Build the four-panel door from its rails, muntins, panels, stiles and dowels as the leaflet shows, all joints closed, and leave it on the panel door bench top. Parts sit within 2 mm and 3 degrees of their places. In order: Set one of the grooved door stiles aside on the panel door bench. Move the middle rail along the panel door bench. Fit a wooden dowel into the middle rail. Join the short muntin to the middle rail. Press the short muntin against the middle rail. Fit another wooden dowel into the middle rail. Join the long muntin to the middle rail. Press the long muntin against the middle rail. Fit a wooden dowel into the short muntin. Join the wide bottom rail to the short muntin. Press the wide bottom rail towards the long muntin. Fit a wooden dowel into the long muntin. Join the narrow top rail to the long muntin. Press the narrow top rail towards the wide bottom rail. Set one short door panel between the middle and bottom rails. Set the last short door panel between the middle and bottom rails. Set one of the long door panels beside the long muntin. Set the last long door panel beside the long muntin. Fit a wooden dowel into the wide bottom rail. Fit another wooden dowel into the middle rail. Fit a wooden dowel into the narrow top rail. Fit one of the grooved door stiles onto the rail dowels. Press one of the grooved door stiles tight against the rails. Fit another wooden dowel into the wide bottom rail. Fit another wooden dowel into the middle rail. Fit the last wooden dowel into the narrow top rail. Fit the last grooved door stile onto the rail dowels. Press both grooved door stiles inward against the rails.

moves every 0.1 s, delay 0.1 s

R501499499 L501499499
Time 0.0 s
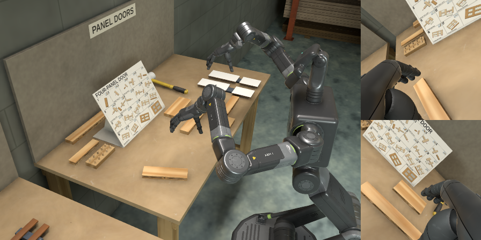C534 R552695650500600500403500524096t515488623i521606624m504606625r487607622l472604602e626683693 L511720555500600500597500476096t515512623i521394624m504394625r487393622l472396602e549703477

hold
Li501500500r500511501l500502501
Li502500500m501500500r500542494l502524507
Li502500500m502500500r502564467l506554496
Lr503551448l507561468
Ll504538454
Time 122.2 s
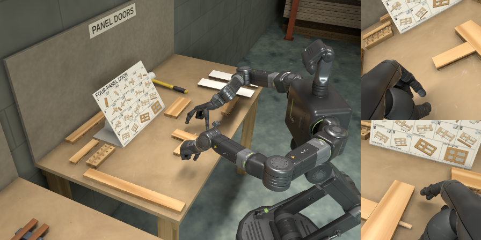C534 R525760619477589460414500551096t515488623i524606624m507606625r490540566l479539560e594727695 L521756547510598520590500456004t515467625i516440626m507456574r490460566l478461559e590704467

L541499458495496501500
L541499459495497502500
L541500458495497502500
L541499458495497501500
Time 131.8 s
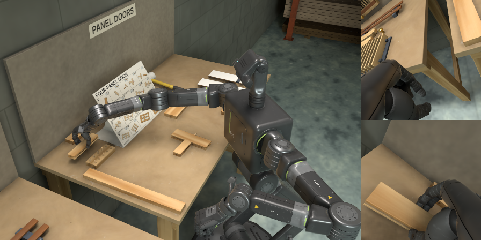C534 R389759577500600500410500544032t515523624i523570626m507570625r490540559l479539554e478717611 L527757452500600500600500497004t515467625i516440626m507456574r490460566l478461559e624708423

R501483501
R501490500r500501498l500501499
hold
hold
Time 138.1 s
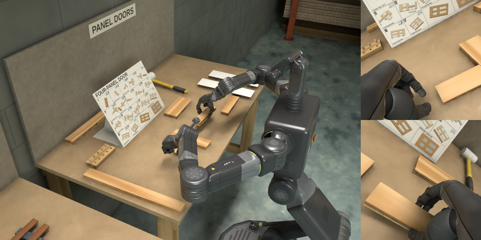C534 R536758638500600500415500552032t515522624i524569625m506570625r490543556l478542551e616719679 L498762569516595526586500448004t515467625i516440626m507456574r490460566l478461559e515711465

R501508499 L500517501501499500500
L501513500
hold
L501502499
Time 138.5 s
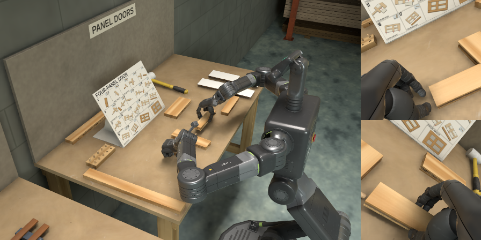C534 R537762637500600500414500551032t515522624i524569625m506570625r490543556l478542551e616720679 L498769570516595527586500449004t515467625i516440626m507456574r490460566l478461559e515714465

Rt505531490i497483495
hold
hold
R501502500 L501500501
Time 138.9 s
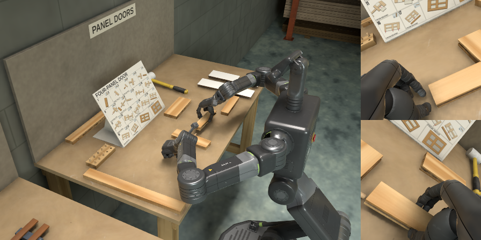C534 R537762637500600500414500552032t516522624i523570625m506569625r490543556l478542551e616720679 L498769570516595527586500449004t515467625i516440626m507456574r490460566l478461559e515714465

R501506500500499500500 L502501503
R501510500 L503501504499500501500
R501512500t502531490 L503500503
R500512499
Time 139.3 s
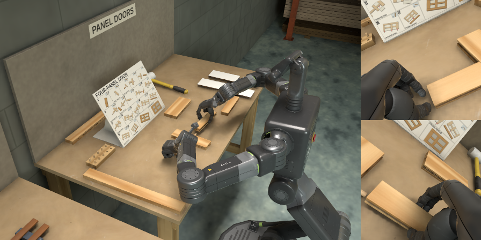C534 R537765638500600500414500551032t517522624i523570625m506569625r490543556l478542551e617722679 L498770571515595526586500449004t515467625i516440626m507456574r490460566l478461559e514714467

R500510498
R500507498 L501499500
R501505498t501531490
R500502499
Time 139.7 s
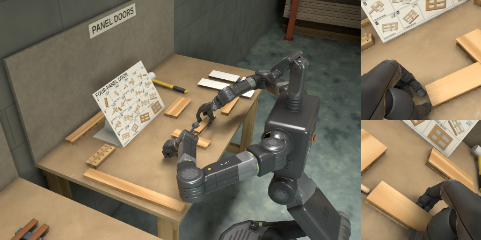C534 R536769637500600500414500551032t517522624i523570625m506569625r490543556l478542551e617724678 L498770571515595526586500449004t515467625i516440626m507456574r490460566l478461559e514714467

hold
R500499498
R499499496
R498499495
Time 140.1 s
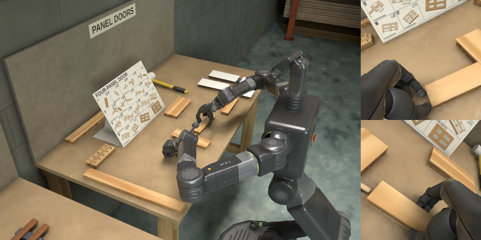C534 R536770637500600500414500551032t516522624i523569625m506569625r490543556l478542551e616724678 L498770571515595526586500449004t515467625i516440626m507456574r490460566l478461559e514714467

R498499495
R499499495
R499499495
hold
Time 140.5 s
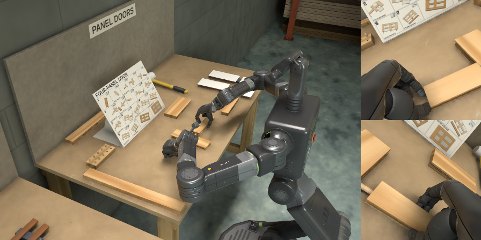C534 R535770635500600500414500551032t515522624i523569625m506569625r490543556l478542551e614725677 L498770571515595526586500450004t515467625i516440626m507456574r490460566l478461559e514714467

hold
R500499498
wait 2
R501499500
R502499501 Li500499499
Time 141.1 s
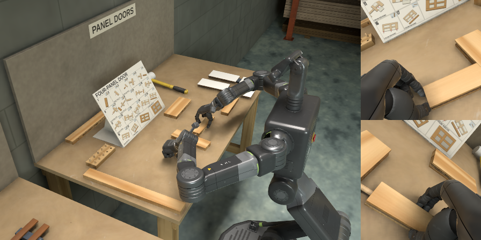C534 R535770635500600500414500551032t514522624i523569625m506569625r490543556l478542551e614725677 L498770571515595526586500450004t514467625i515440626m507456574r490460566l478461559e514714467

R503499503
R504499504 Lt502500499
R504499504
R504499503 Lt501499499i500499500
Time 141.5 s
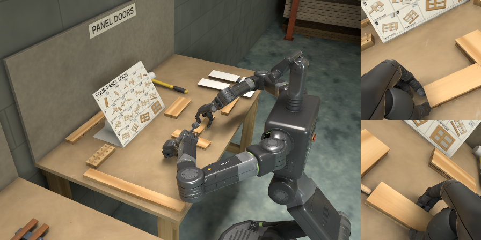C534 R536770636500600500414500551032t515522624i523569625m506569625r490543556l478542551e615725678 L498770571515595526586500449004t515467624i516439625m507456574r490460566l478461559e514714467

R502499502 Lt500494499i500503499m500500499r500500499l501500499
Lt500492499i501505499m500500497r500500497l501500497
R501499500 Lt500490498i501508498
Lt500496499i500503499m500500497r500500497
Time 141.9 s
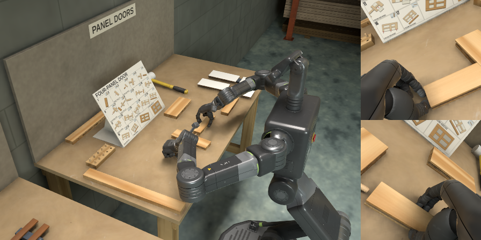C534 R536770637500600500414500551032t515522624i523569625m506569625r490543556l478542551e616724678 L498770571515595526586500449000t515461623i516443624m507456572r490460564l479461558e514714467

Lt500501500m500500497r500500497l501499497
Rt502531490 L501499499t500504501i500497501m500500497
R501499499 L500499498m500500497r500499498l500499498
R502499498
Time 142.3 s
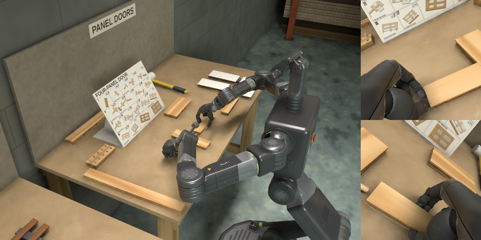C534 R536770637500600500414500551032t514522624i523569625m506569625r490543556l478542551e616724678 L498770571515595526586500449000t515461623i516444624m507456569r490460561l479460554e514714467

R502499497 Lt500506501i499497501m500500503r500500502l500501503
Li499497501l500501503
Lt500504501
R500499499 Lm499500502r500500502l500500502
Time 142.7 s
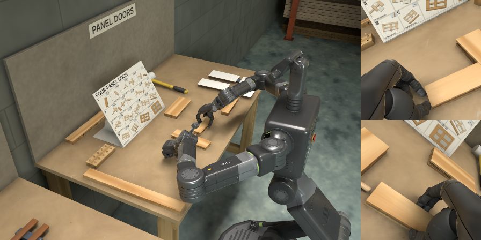C534 R536770636500600500414500551032t514522624i523569625m506569625r490543556l478542551e616725678 L498770571515595526586500449004t515466624i516440625m507456571r490460563l479461557e514714467

R499499497 Lm499500502r500500502
R499499496 Lr500500502l500500502
R499499495 Lm500500502r500500502
R498499495
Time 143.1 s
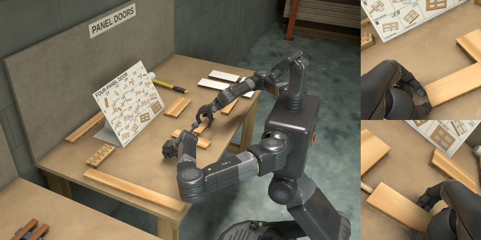C534 R536770635500600500414500551032t514522624i523569625m506569625r490543556l478542551e615725678 L498770571515595526586500449004t515467624i516440625m506456573r490460565l478461559e514714467

R498499495
R499499496
hold
hold
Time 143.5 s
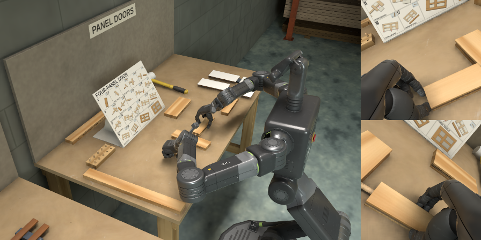C534 R535770634500600500414500551032t514522624i523569625m506569625r490543556l478542551e613725677 L498770571515595526586500449004t515467624i516440625m506456574r490460566l478461559e514714467

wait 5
R499499496 Li500500501
R497499494e493498498
R496499492 L502499500
R497499493500500500500 L502499501
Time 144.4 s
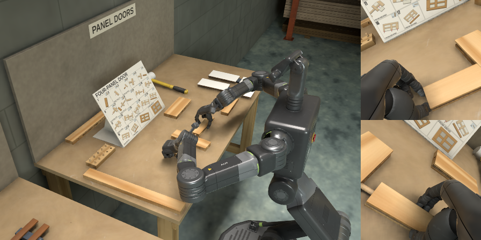C534 R534770632500600500414500551032t513523624i523569625m506569625r490543556l478542551e611725676 L498770570515595526586500450004t514467624i515439626m506456574r490460566l478461559e514714466

R499499496
R502499500t503524494i500487497m500488496
Rt501508499i500496499m500496499 Lt502500500i500500499
Rt500499500i500501500m500501500
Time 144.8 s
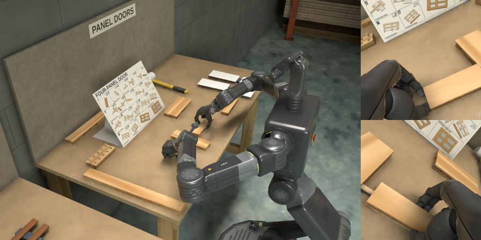C534 R534770632500600500414500551032t513522624i523569625m506570625r490543556l478542551e611725676 L498770571515595526586500450004t514467624i515440626m506456574r490460566l478461559e514714467

Rt500499500
Rt500499500i500502500m500502500 Lt502500501
R501499500t500499500i500502500m500502500
Rt501496500i500506500m500506500r500499501l500499501
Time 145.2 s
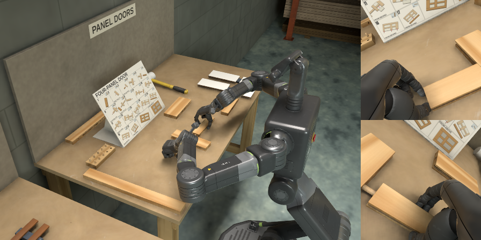C534 R534770632500600500414500551038t512519624i523572625m506572625r490543556l478542551e611725676 L498770571515595526586500450004t515467625i516440625m506456574r490460566l478461559e514714467

Rt502491500i500510500m500510500r500497503 Lt502499500
Rt502493500i500508500m500508500r500498506l501498505
Ri501504500r500500505l501499503
Rt501500500r500500504l501499506
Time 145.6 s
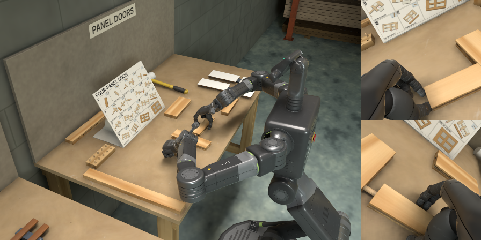C534 R534770632500600500414500551054t514512624i523581626m506581625r490540560l478540554e611725676 L498770571515595526586500449004t516467625i516440625m506456574r490460566l478461559e514714467

Rm501500500 Lt501500499
R501498500r500500502l500499504
R501492500r500500502l500500502 Lt500500499
R501484500r500500502
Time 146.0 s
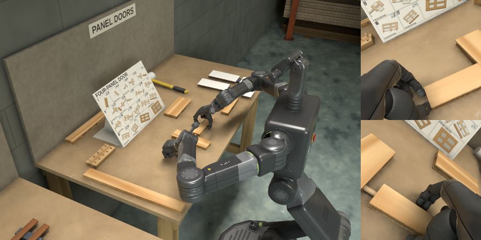C534 R534770632500600500414500551054t515512624i524581626m507582625r490540564l478539559e611725676 L498770571515595526586500449004t516467624i516440625m506456574r490460566l478461559e514714467

R501476500r500500502
R501472499
R501473499
R501479499
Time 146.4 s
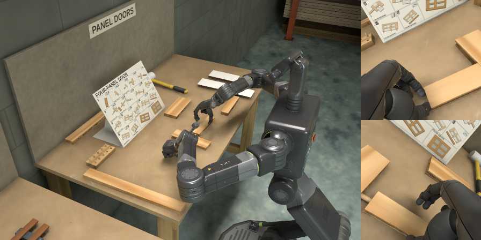C534 R534759632500600500414500551054t515512624i524581626m507582625r490540566l478539560e610720677 L498770571515595526586500449004t516467624i516440625m506456574r490460566l478461559e514714467

R501488500 Lt500500501
hold
R501498500
hold
hold
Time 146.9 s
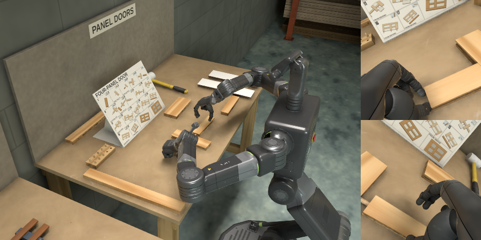C534 R534756632500600500414500551054t515512624i524581626m507582625r490540566l478539560e610719677 L498770571515595526586500449004t515467625i516440625m506456574r490460566l478461559e514714467

Rt500499500i500502500m500499500 Lt500500499
Rt500494501i498508501m499488495 Lt499500499
Rt500485501i495515501m498471479
Rt500480499i494520499m499465460
Rt500482497i494515497m501476457
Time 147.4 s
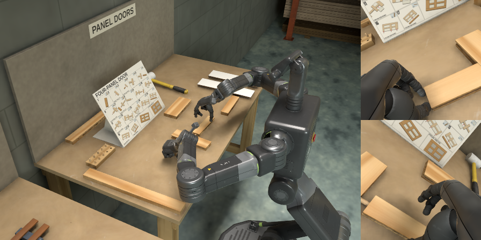C534 R534756632500600500414500551061t515499625i519597626m505552604r490540566l478539560e610719677 L498770571515595526586500449004t515467624i516440625m506456574r490460566l478461559e514714467

Ri496509497m501491475
Rt500495499m501498491
Rm500500496
Rm500500496
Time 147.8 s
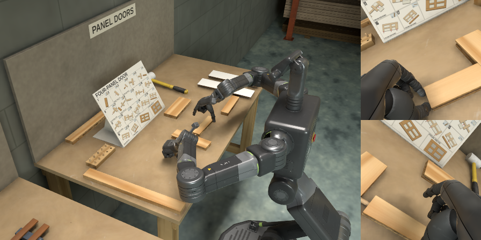C534 R534756632500600500414500551072t515488623i516605624m506543578r490540566l478539560e610719677 L498770571515595526586500449004t515467624i516440625m506456574r490460566l478461559e514714467

hold
hold
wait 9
R506501508497500502500t500505501i499488502
R512502518494500504500t500510501i499482502e534498510
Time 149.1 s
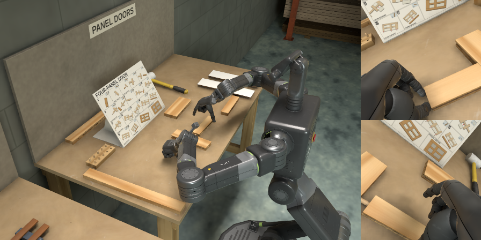C534 R534756632500600500414500551072t515488623i515606623m506543574r490540566l478539560e610719677 L498770571515595526586500449004t515467624i516440625m506456574r490460566l478461559e514714467

R519504529491500505500t500511501i500483501 Le499495500
R523505535489499507500t500513500i500488500
R524506538488499508500t500512500i500488500
R524506537488500508500t500512500i500488500
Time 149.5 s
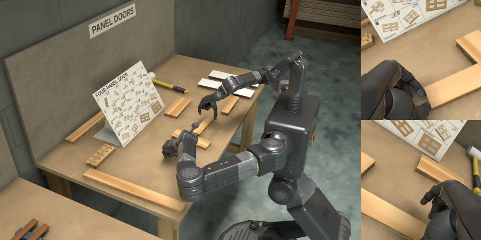C534 R540758642494599489414500551049t515500624i515586625m506543574r490540566l478539560e629719681 L498770571515595526586500449004t515467624i516440625m506456574r490460566l478461559e514713467

R520507531490500506500t500512500i500488500
R515506523492500505500t500511500i500488500
R508504512t500510500i500488500
Rt500509500i501489500 Li500500501
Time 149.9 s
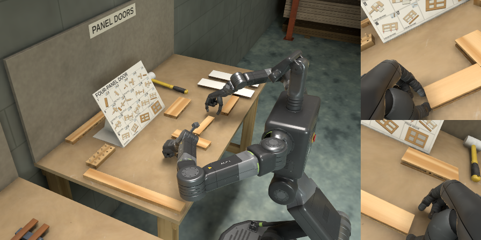C534 R547761655485596475414500550027t515515624i515572625m506543574r490540566l478539560e651716681 L498770571515595526586500449004t514467624i516440625m506456574r490460566l478461559e514713467

Rt500510500i500494500
Rt500511500i500496500
Rt500502500 Lt501500501
Rt501507498i502490497m500500499r500500499l501500499
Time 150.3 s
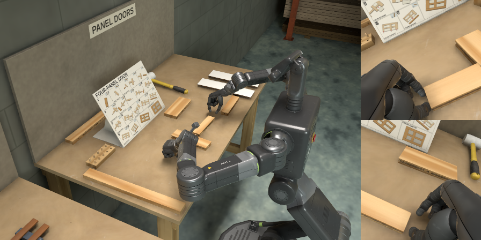C534 R548761656484595473414500550010t515527625i515562626m506543574r490540566l478539560e652715681 L498770571515595526586500449004t514467624i516440626m506456574r490460566l478461559e514713467

Rt500502500i500499500m500501500r500500501l501500500 Li500500499
Rt500504500i500502500r500500501
Rt500502501m500500501r500500501
Rt501506498i501494498m500500499r500500499l500500499
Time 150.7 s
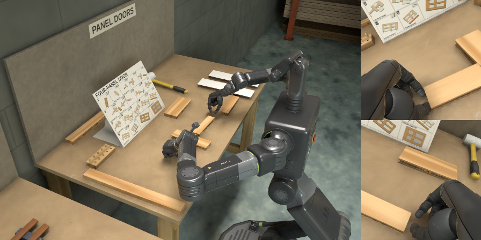C534 R548761656484595473414500550005t515532624i516559625m506544574r490540566l479539560e652715681 L498770571515595526586500449004t515467625i516440625m506456574r490460566l478461559e514713467

Rt499500500i500501500m500499500r500500499l500500499 Lt500500499
Rt499500501l500499500
Rt499498501l500500501
Ri499502501r500500501
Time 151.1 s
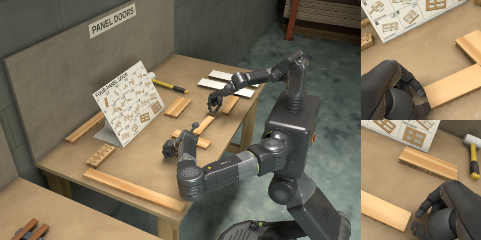C534 R548761656484595473414500550002t515534624i516558625m506543574r490540566l479539559e652715681 L498770571515595526586500449004t515466624i516440625m506456574r490460566l478461559e514713467

hold
hold
Lt500500501
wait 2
R501503499 L500499498
R501508499 L500499496
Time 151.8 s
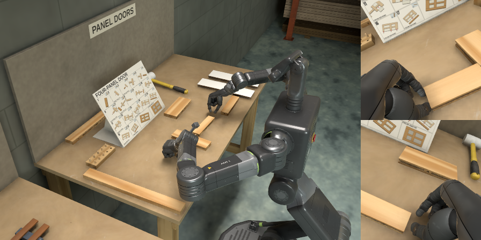C534 R548761656484595474414500550004t515533624i515561626m506543574r490540566l479539560e652715681 L498770571515595526586500449004t515467625i516440625m506456574r490460566l478461559e514713467

R501514499 L500499495
R501517499 L500499495501500499500
R501516499
R501512500
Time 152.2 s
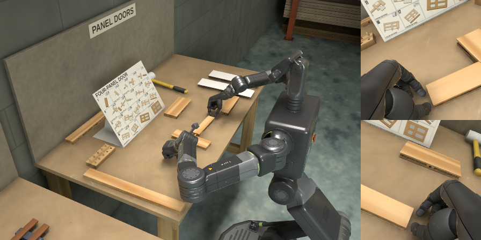C534 R548768656485595473414500550004t515533624i515561626m506543574r490540566l479539560e652717681 L498770569516595527586500450004t515467625i516440625m506456574r490460566l478461559e515713465

R499506498 L501499501
R497502495 L503499504
R496500492 L505500507
R495500490 L506500508
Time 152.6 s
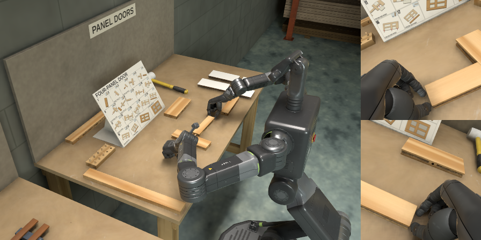C534 R548770655484595474414500550004t515533624i515561626m506543574r490540566l479539560e652718681 L499770571516595527586500450004t515467625i516440625m506456574r490460566l478461559e514713466

R495500489 L506500509
R493501486 L508500511
R492501484t502500500 L510501513t502500500
R491501482498499501500 L511501515i500500501
